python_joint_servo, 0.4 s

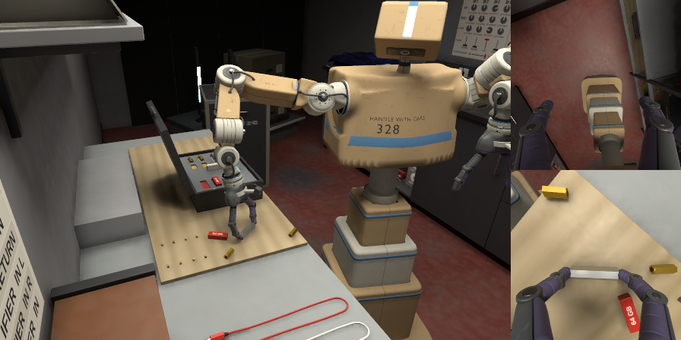R joints 27 106 -52 105 -51 18 136, 246 -547 34, 15 21 -97, 80 -60 0, 69, tips 0 -46 146, 0 40 147. L joints 132 -6 -119 76 -67 48 -99, 405 59 228, 0 0 -100, 0 -100 0, 126, tips 0 75 146, 0 -74 147. Torso joints 510. Base. Camera 1158 -625 686, -89 10 -45, 12 99 -1
right.servo_j([0.465, 1.845, -0.908, 1.834, -0.891, 0.310, 2.371])
right.gripper.move(0.069)
right.move_thumb(0.000, -0.046, 0.146)
right.move_index(0.000, 0.040, 0.147)
left.servo_j([2.312, -0.111, -2.078, 1.327, -1.177, 0.834, -1.724])
left.gripper.move(0.126)
left.move_thumb(0.000, 0.075, 0.146)
left.move_index(0.000, -0.074, 0.147)
torso.move(0.510)
base.move(0.000, 0.000, 0.000)

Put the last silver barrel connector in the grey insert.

right.servo_j([0.484, 1.896, -0.883, 1.862, -0.923, 0.352, 2.374])
right.gripper.move(0.054)
right.move_thumb(0.000, -0.029, 0.144)
right.move_index(0.000, 0.018, 0.143)
left.servo_j([2.312, -0.110, -2.078, 1.328, -1.177, 0.833, -1.724])
